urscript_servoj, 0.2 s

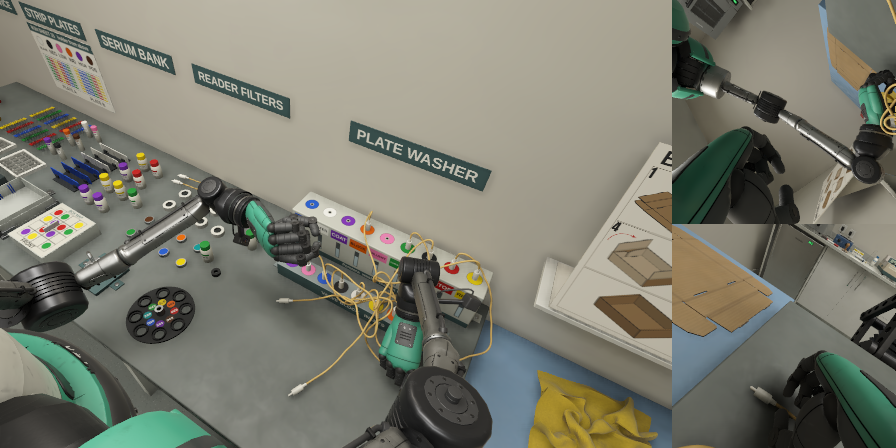R joints 68 33 -87 56 81 -108 -158, 453 -312 15, 3 -19 -98, -99 -12 0, 6, tips 18 32 107, 18 63 108, 6 43 74, -10 40 66, -21 39 60. L joints 27 13 -26 96 108 -65 -161, 462 -89 280, 54 -84 10, 84 54 0, 6, tips 17 -32 106, 18 -62 108, 6 -44 74, -10 -40 66, -21 -39 59. Torso joints 353. Base. Camera 77 -306 754, 63 32 -70, 51 -86 7
servoj([1.1815, 0.5674, -1.5209, 0.9808, 1.4145, -1.8914, -2.7597]) # right
rq_move(238) # right
set_thumb([0.018, 0.032, 0.107]) # right
set_index([0.018, 0.063, 0.108]) # right
set_middle([0.006, 0.043, 0.074]) # right
set_ring([-0.010, 0.040, 0.066]) # right
set_little([-0.021, 0.039, 0.060]) # right
servoj([0.4663, 0.2331, -0.4610, 1.6820, 1.8906, -1.1335, -2.8068]) # left
rq_move(239) # left
set_thumb([0.017, -0.032, 0.106]) # left
set_index([0.018, -0.062, 0.108]) # left
set_middle([0.006, -0.044, 0.074]) # left
set_ring([-0.010, -0.040, 0.066]) # left
set_little([-0.021, -0.039, 0.059]) # left
set_torso([0.353])
set_base([0.000, 0.000, 0.0000])

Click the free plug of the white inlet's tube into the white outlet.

servoj([1.1802, 0.5686, -1.5208, 0.9839, 1.4138, -1.8916, -2.7591]) # right
set_thumb([0.018, 0.032, 0.106]) # right
set_index([0.018, 0.062, 0.108]) # right
set_little([-0.021, 0.040, 0.059]) # right
servoj([0.4662, 0.2330, -0.4609, 1.6810, 1.8910, -1.1340, -2.8074]) # left
set_thumb([0.018, -0.032, 0.106]) # left
set_index([0.018, -0.062, 0.107]) # left
set_ring([-0.010, -0.039, 0.066]) # left
